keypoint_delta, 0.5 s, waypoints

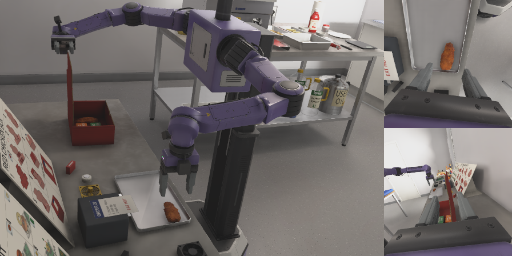R -443 499 1575, 33 2 -94, -94 3 -33, 42. L 40 669 953, 0 100 0, 95 0 32, 68. Base. Camera 1603, 6 44 90, 99 -13 0

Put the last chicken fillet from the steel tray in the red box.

R500500500 L495574506484500497516500502 B500500500
